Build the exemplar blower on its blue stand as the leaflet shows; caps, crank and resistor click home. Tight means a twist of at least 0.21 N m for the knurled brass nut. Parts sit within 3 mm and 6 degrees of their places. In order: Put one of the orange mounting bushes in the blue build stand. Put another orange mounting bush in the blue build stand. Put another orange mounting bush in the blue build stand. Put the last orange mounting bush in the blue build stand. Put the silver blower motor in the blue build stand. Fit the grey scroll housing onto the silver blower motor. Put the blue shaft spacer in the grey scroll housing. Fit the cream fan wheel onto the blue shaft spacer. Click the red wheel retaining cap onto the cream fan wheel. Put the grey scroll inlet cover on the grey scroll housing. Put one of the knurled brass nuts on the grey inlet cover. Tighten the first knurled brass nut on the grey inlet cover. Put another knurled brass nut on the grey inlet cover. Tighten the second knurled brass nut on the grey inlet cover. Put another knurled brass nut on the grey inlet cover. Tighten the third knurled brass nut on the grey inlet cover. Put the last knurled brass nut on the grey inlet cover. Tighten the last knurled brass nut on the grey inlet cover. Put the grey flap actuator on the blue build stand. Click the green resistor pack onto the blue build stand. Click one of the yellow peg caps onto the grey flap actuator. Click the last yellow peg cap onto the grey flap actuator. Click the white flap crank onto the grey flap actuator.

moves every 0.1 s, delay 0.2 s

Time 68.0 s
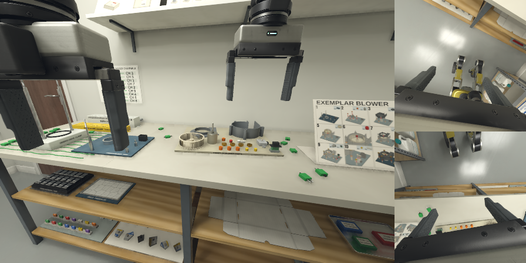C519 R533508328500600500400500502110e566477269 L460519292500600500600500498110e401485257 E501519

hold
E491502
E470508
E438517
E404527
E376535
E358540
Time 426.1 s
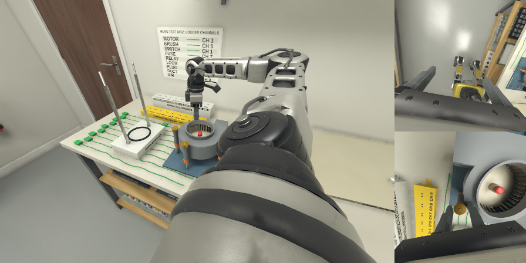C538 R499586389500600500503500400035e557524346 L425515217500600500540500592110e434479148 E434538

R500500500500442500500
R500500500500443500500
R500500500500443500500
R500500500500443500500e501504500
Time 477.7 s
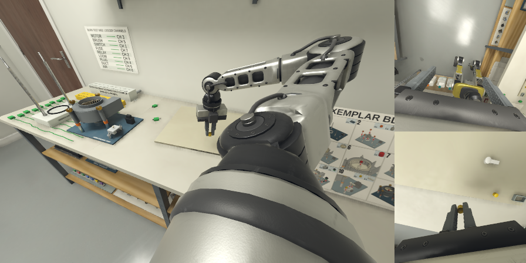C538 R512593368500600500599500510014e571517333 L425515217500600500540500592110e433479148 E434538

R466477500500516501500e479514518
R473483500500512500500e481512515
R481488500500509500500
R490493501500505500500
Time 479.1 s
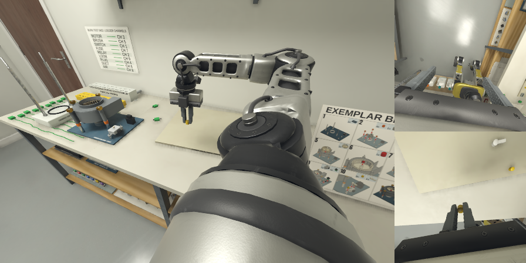C538 R491578368500600500597500477014e558525345 L425514217500600500540500592110e433479149 E434538

B550500502
B557500502
B562500502
B566500502
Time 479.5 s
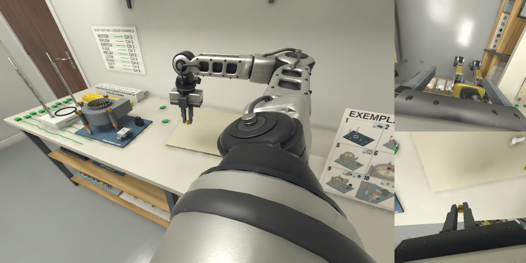C538 R491579368500600500597500477014e558525344 L425514217500600500540500592110e433479148 E434538

B569500502
B570500503
B570500503
B569500502
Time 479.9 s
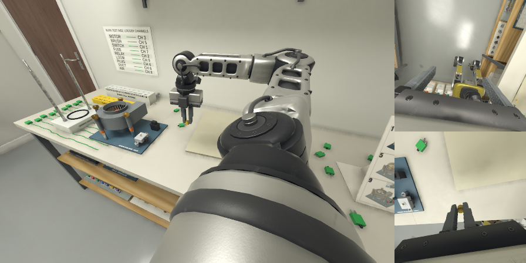C538 R491579368500600500597500477014e559525344 L425514217500600500540500592110e433479148 E434538

B566501502
B562501502
B556500502
B549500502
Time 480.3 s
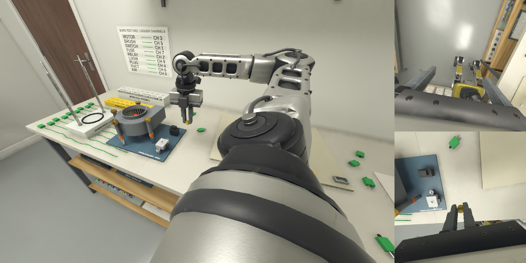C538 R491579368500600500597500477014e555525346 L425515217500600500540500592110e430479150 E434538

B542500502
B533500501
B524500501
B514500501
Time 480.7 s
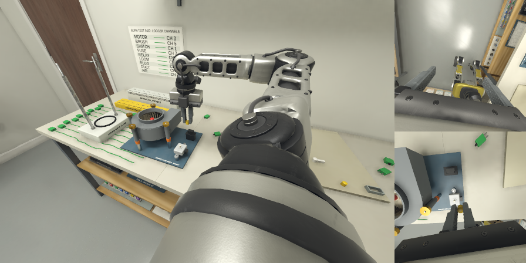C538 R491579368500600500597500477014e559524344 L425515217500600500540500592110e434479148 E434538

hold
hold
hold
hold
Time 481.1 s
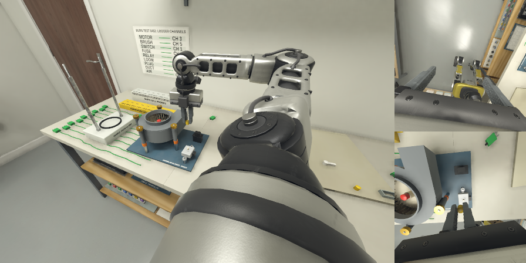C538 R491579368500600500597500477014e559525344 L425515217500600500540500592110e434479148 E434538

hold
R505516497
R509532495500501500500
R508542496
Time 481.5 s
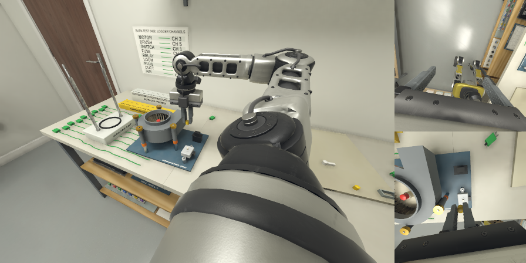C538 R491579368500600500597500477014e559524344 L425515217500600500540500592110e434479148 E434538

R503543499
R500540500
R500534500
R500526500
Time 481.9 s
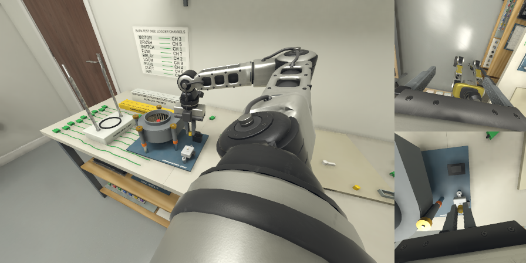C538 R493592367500600500597500476014e559523344 L425514217500600500540500592110e433479148 E434538

R500518500
R500509500
hold
hold
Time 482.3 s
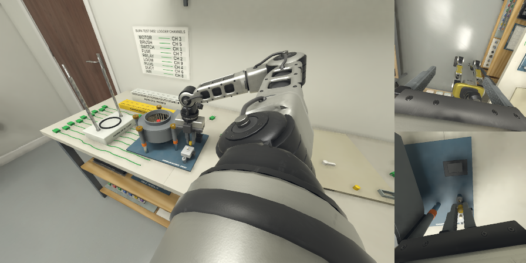C538 R493606367500600500597500476014e557525345 L425515217500600500540500592110e434479148 E434538

hold
R500500500
hold
R501500500
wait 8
R500503504
R500506507
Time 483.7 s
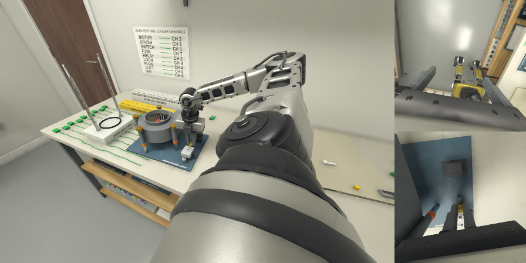C538 R494607367500600500597500476014e557525345 L425515217500600500540500592110e434479148 E434538

R500507506
R500505502
R500504500
R500504500
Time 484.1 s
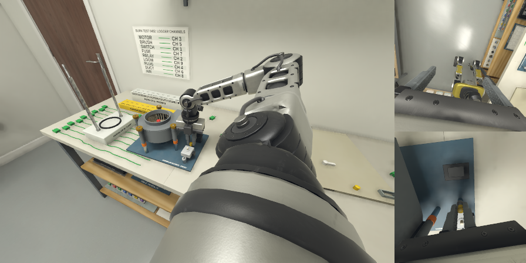C538 R494609369500600500597500476014e556526346 L425515217500600500540500592110e434479148 E434538

R500506500
R500508500
hold
hold
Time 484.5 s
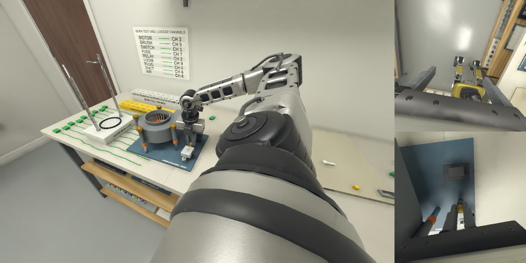C538 R493609369500600500597500476014e556526347 L425515217500600500540500592110e433479149 E434538

R501507500
R501506500
hold
R501506501
hold
R500506501
R499506501
R499506500
hold
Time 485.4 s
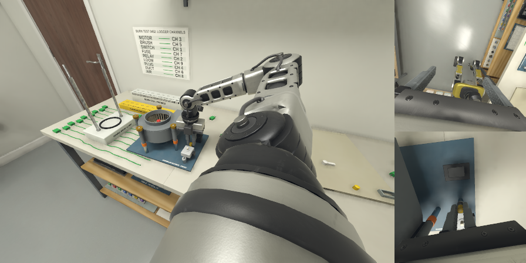C538 R493609369500600500597500476014e556526347 L425515217500600500540500592110e433479149 E434538

R499506499
R500506498
R501506498
hold
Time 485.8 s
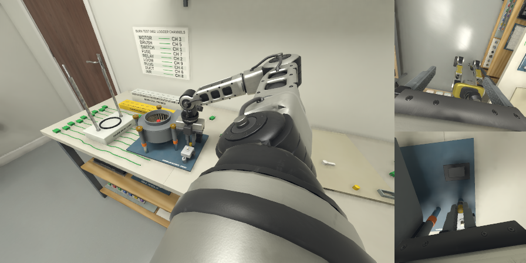C538 R493609369500600500597500476014e555526347 L425515217500600500540500592110e433479149 E434538

R502506499
R501507499
R501508500
hold
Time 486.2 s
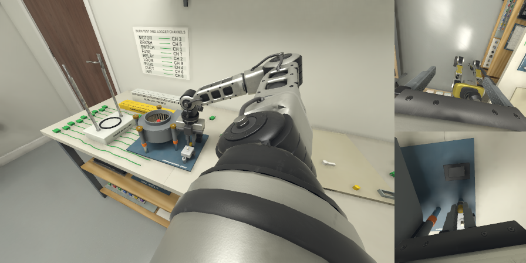C538 R493609369500600501597501476014e556526346 L425515217500600500540500592110e433479149 E434538

hold
R501502500
R501496499
R500492495
R498490492
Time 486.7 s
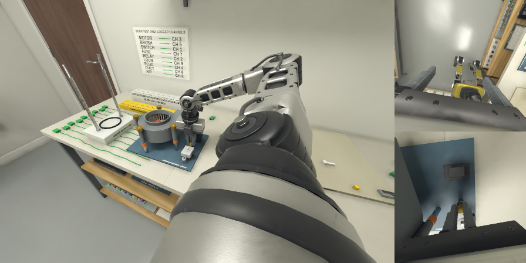C538 R493609369500600500597500476014e556526346 L425515217500600500540500592110e433479149 E434538

R498494494
hold
hold
hold
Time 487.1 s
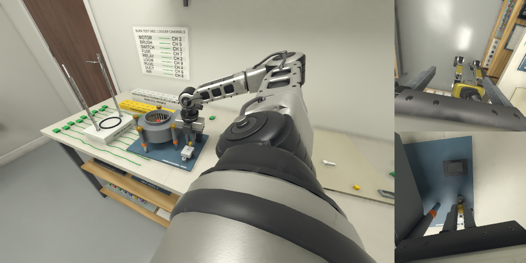C538 R493606367500600500597500476014e557525346 L425514217500600500540500592110e433479149 E434538

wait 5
R501505504500499500500
R502509507
R502509506
R500506502
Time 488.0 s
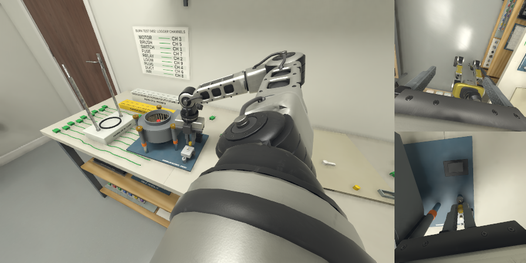C538 R493607367500600500597500476014e556525346 L425514217500600500540500592110e433479148 E434538

R500504501
R500504500
R500506500
R500508500
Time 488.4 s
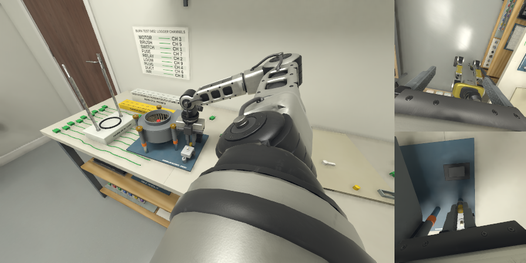C538 R493609369500600500597500477014e555526346 L425514217500600500540500592110e433479149 E434538

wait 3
R501507500
R501506500
hold
R501506501
hold
R500506501
hold
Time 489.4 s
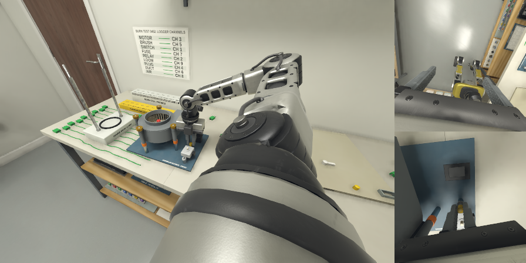C538 R493609369500600500597500477014e556526347 L425515217500600500540500592110e433479149 E434538

R499506500
hold
R499506499
R500506498
R501506498
R501506499
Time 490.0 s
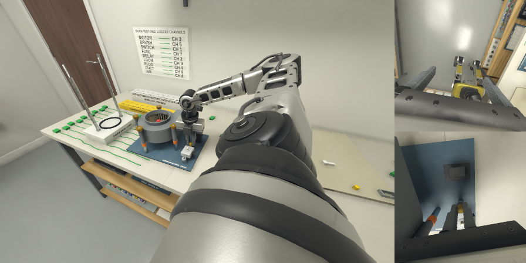C538 R493609369500600500597500477014e555526347 L425515217500600500540500592110e433479149 E434538

R502506499
R501507500
R501508500
hold
